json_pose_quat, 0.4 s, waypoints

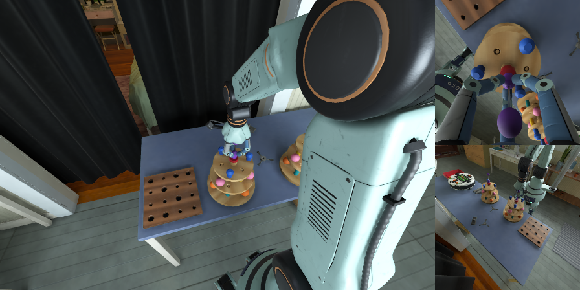R 370 -98 240, 0 -2 -100, 26 -97 1, 15, tips 0 -13 146, 14 9 145, -14 8 146. Base. Camera 39 170 745, 58 -34 -74, -51 -86 0
{"arm": {"position": [0.370, -0.098, 0.240], "rotation": [0.008, 0.992, 0.129, -0.002], "gripper": 0.015, "thumb": [0.000, -0.013, 0.146], "index": [0.014, 0.009, 0.145], "middle": [-0.014, 0.008, 0.146]}, "base": [0.000, 0.000, 0.000]}

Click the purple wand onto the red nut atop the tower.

{"arm": {"position": [0.370, -0.099, 0.226], "rotation": [0.007, 0.992, 0.129, -0.004], "gripper": 0.035, "thumb": [0.000, 0.019, 0.123], "index": [-0.023, -0.013, 0.111], "middle": [0.027, -0.015, 0.108]}}
